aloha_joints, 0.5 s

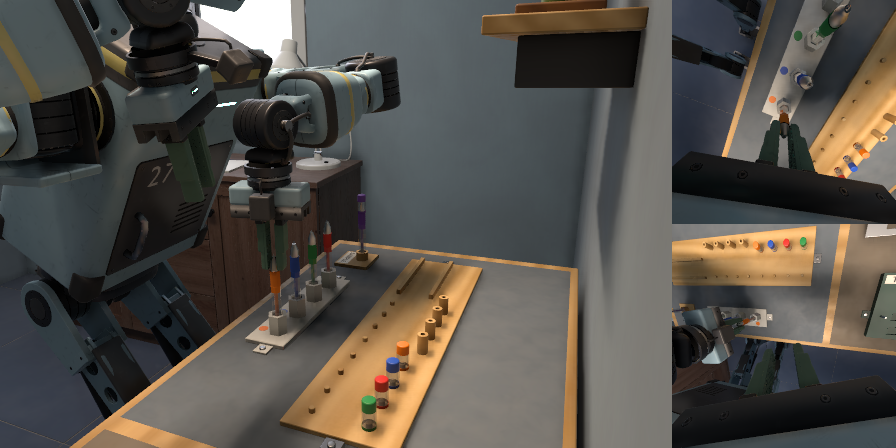R joints 120 73 -64 129 -64 98 -132, 357 -278 283, 0 25 -97, 24 -94 -24, 26. L joints 122 -4 -97 102 92 -82 -154, 343 -101 122, 0 0 -100, 98 17 0, 13. Torso joints 388. Base. Camera 742 -757 414, -39 87 -30, 92 40 -2
[2.133, -0.066, -1.688, 1.786, 1.613, -1.438, -2.694, 0.11, 2.088, 1.270, -1.110, 2.260, -1.122, 1.714, -2.303, 0.24, 0.388, 0.000, 0.000, 0.000]

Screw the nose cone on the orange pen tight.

[2.159, -0.067, -1.697, 1.788, 1.632, -1.422, -2.236, 0.25, 2.098, 1.267, -1.104, 2.257, -1.114, 1.722, -2.299, 0.24, 0.385, 0.000, 0.000, 0.000]
